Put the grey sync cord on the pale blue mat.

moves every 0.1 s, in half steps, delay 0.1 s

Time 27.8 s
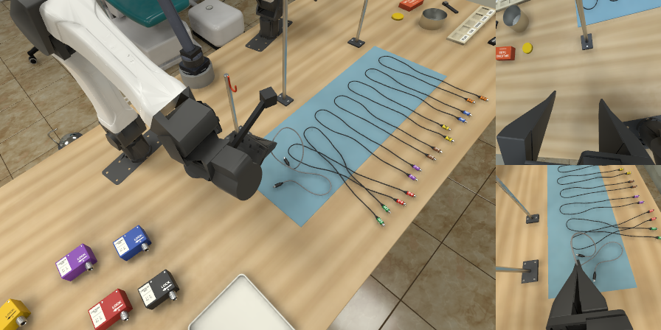C556 R505620341551574544568497427000 L551617492543588481414533461075

R509586492487498504500
R509558492
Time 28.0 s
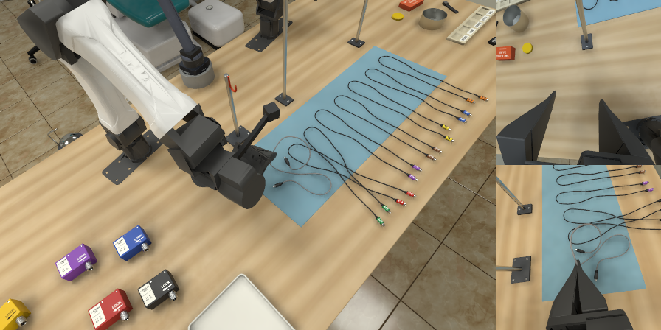C556 R505630341548576543569497428000 L551617492543588481414533461075

hold
hold
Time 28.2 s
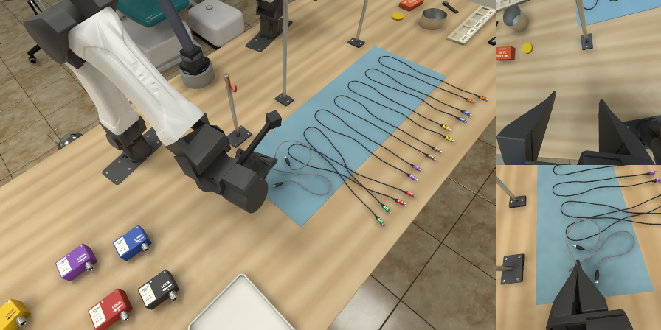C556 R506634340548577542569496428000 L551617492543588481414533461075

hold
R500516502496498503540
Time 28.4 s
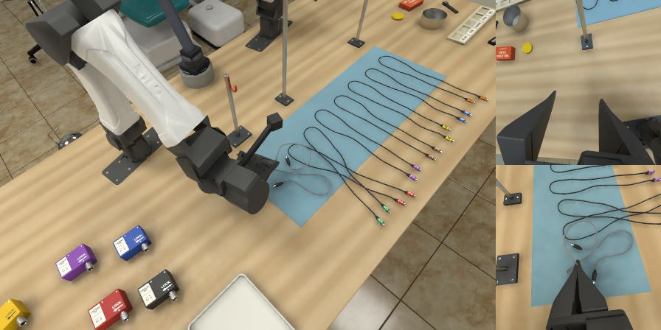C556 R507634340549577540569494428000 L551617492543588481414533461075

hold
hold
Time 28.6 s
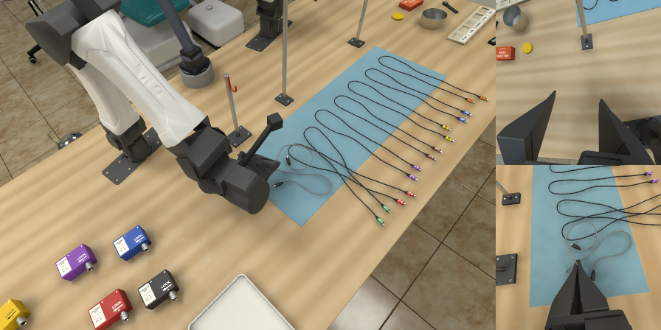C556 R507634339549577540569494428021 L551617492543588481414533461075

R496516503
hold
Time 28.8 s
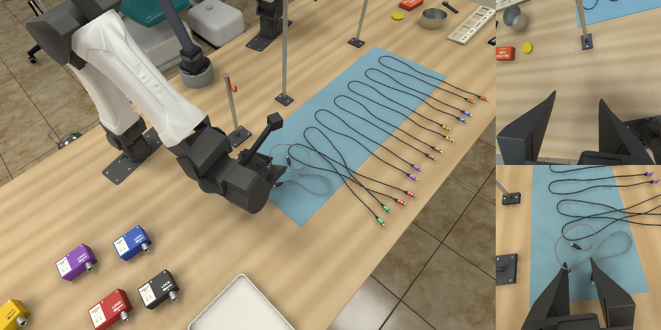C556 R507634340549577540569493428040 L551617492543588481414533461075

R491508497
R482494491
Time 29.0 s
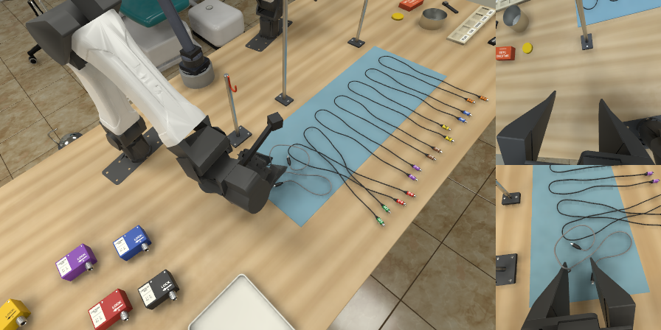C556 R507634340549577540569493428040 L551617492543588481414533461075

R470472481
R459446473500500502500
